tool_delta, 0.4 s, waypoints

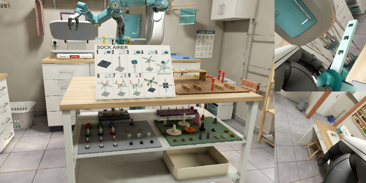R -547 -27 1863, -3 100 -4, -59 -5 -81, 27, tips 15 18 124, 15 76 125, 6 44 75. L -112 16 1475, 0 100 0, -15 0 -99, 23, tips 16 -29 124, 24 -68 125, 7 -66 125. Base. Camera 1208, 1 27 96, 100 -2 0

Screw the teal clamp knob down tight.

R500500500500500500499t500501500i500501500m500500500 L500499499500500541486t501472489i498516495m499515494 B499500500
